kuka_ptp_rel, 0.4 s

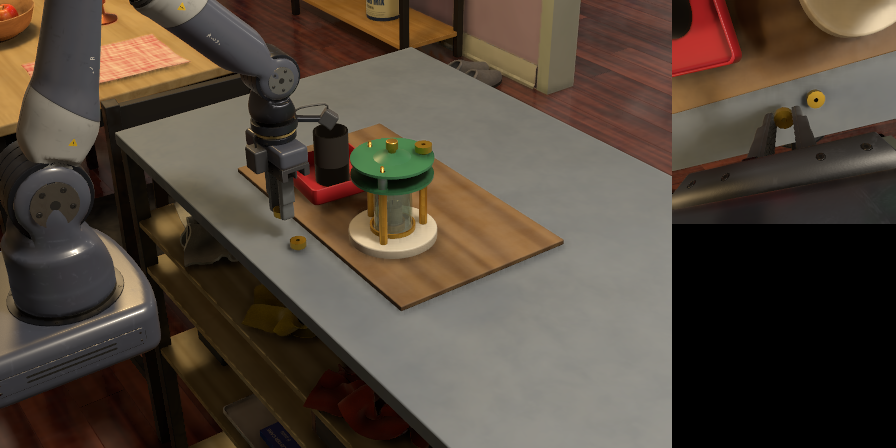R joints 3 26 110 0 44 -3, 405 -18 50, 0 -1 -100, 1 -100 1, 23. Torso joints 528. Base. Camera -214 -1224 842, 44 73 -52, 85 -53 -4

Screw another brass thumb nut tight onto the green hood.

PTP_REL {A1 1.00, A2 -3.61, A3 -4.45, A4 0.39, A5 8.24, A6 -17.55}
GRIP(0.2)
